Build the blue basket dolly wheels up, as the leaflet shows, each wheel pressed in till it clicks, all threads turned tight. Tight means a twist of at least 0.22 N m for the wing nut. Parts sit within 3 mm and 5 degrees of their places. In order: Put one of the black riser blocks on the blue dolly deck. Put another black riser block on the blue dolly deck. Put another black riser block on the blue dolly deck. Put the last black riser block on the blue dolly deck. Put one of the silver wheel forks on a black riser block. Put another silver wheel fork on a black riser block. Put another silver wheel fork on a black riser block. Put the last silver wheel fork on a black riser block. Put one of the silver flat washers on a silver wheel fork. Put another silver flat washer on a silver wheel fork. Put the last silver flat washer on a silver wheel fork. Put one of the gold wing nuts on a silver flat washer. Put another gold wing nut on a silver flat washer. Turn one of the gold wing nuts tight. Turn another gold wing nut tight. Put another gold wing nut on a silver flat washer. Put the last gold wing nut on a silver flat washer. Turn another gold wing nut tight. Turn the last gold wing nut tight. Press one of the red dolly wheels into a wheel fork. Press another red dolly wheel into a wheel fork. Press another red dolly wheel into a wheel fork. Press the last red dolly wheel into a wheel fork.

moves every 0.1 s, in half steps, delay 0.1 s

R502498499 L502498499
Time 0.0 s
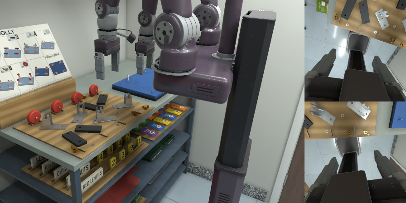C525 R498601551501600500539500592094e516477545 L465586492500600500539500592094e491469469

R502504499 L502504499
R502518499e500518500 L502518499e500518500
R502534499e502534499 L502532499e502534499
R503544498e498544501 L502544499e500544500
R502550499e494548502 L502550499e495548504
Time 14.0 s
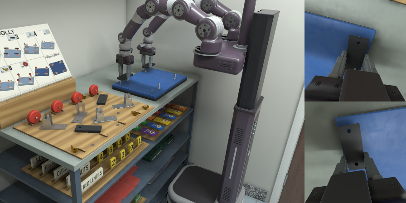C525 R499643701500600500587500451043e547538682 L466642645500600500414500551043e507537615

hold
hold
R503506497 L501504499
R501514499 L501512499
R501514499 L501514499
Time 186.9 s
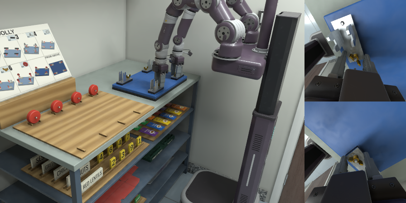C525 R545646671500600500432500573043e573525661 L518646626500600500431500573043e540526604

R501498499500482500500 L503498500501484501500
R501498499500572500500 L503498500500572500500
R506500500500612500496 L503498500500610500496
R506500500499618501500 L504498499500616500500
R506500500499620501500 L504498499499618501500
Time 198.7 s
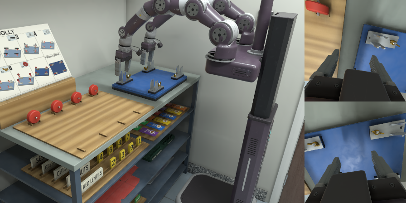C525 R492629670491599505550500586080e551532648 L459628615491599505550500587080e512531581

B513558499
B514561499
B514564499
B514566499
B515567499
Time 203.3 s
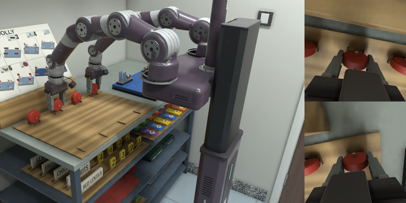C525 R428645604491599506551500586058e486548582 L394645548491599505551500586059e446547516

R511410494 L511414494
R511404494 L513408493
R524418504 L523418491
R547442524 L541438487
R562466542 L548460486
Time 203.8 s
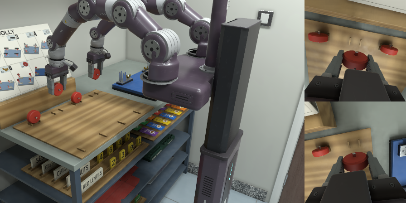C525 R435625606490599506551500586058e492527582 L401625546491599506551500586059e451526513

R572484549 L541480490
R564496544 L528494494
R545498531
R525498517 L503500497
hold
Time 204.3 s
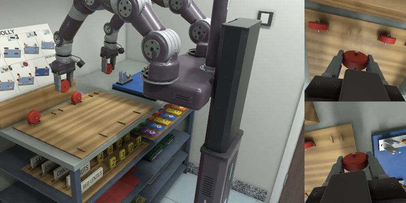C525 R447625615491599505551500586058e499520588 L405624545491599505551500586059e454521512

hold
hold
R503498500
B500498500
B500492500
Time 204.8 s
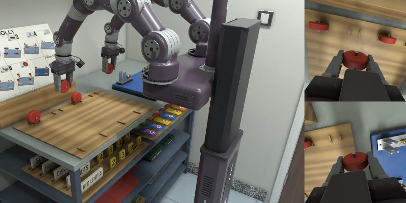C525 R447625615491599506551500586058e499521588 L406624545491599505551500586059e454521513

B500483500
B500473500
B500465500
B500457500
B499450500
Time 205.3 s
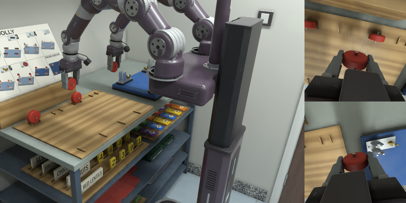C525 R455625629491599506551500586058e507521602 L414624559491599505551500586059e463521527

B499445500
B500441500
B500437500
B500434501
B500432501
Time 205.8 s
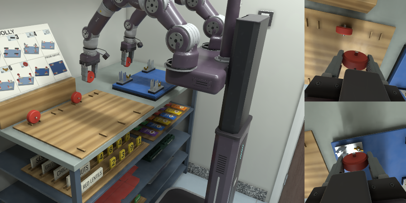C525 R473625658491599506551500586058e524521630 L431624587491599505551500586059e480521555

B499432500
B499433500
B500436500
B500439500
B499444500
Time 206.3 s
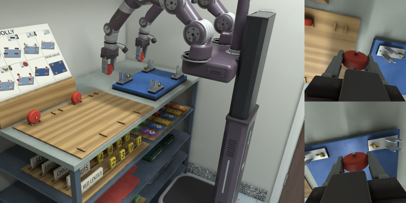C525 R493625692491599505551500586058e543521662 L452624622491599505551500586059e499521586

B499450500
B500457500
B500465500
B500472500
B500481500
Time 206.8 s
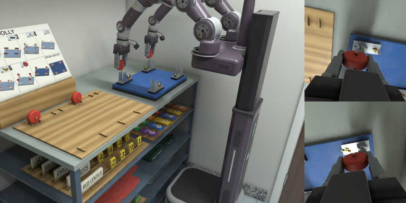C525 R504625710491599505551500586058e555521681 L462624639491599505551500586059e510521605

B500490500
hold
hold
hold
hold
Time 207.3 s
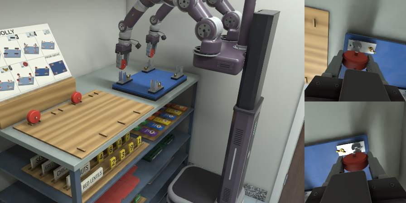C525 R504624710491599506551500586058e556521683 L462624640491599505551500586059e511521608

hold
R506508503 L504506504
R507518504 L506518503
R506524503 L504526501
R504526501 L503528503
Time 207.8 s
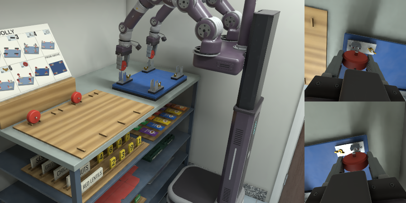C525 R505628711491599505551500586058e555523684 L463628641491600505551500586059e511524609

R503526500 L503524500
R503520500 L504520499
R501510499
hold
R503496497 L501498499
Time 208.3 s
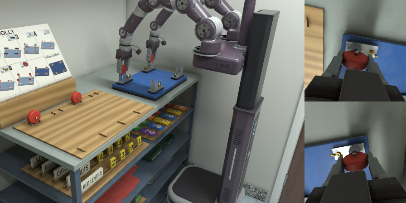C525 R505633711491599505551500586058e554527685 L463632641491599505551500586059e510527609

hold
R503500500 L501500499
R503512500 L501510499
R501522499 L501524499
R500528500 L501528499
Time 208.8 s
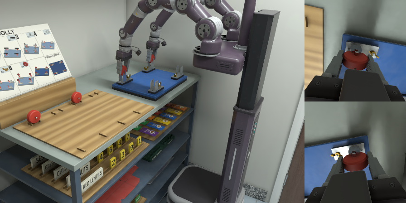C525 R505636711491599505551500586058e553528685 L463636641491599505551500586059e509529610

R501528499 L503528500
R503524500 L503526497
R503520500 L503522497
R503522500 L501524499
hold
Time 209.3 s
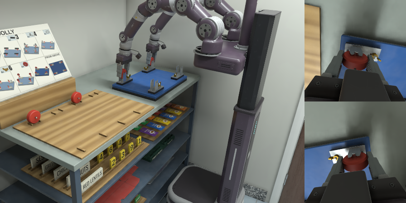C525 R505639711490599506551500586058e552532686 L463639641491599506551500586059e508533611

hold
R504508499 L501508499
R504496499 L504496499
R504494499 L504494499
hold
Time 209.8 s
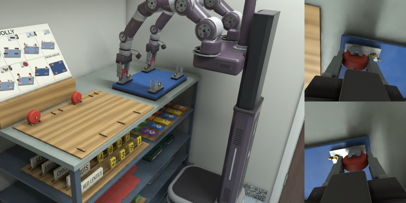C525 R505639711490599506551500586058e553531685 L463639641491599506551500586059e509531610

hold
R504494499499500499515 L503494500499500499515
hold
hold
R504498499
R501490499 L503492497
